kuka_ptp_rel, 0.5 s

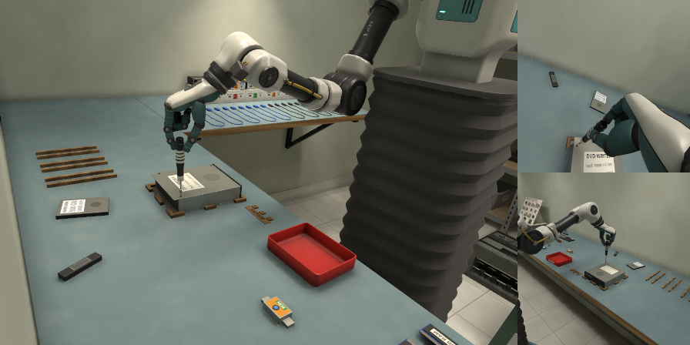R joints 24 1 85 -18 -72 33, 577 -285 960, 10 2 -99, 85 -53 8, 1, tips 26 37 124, 15 61 125, 7 44 64, -10 41 57, -20 38 54. Torso joints 456. Base. Camera 978 338 1226, -66 -64 -40, -72 68 9

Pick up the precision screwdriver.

PTP_REL {A1 -0.27, A2 8.39, A3 3.03, A4 26.72, A5 0.85, A6 -26.96}
GRIP(0.0)
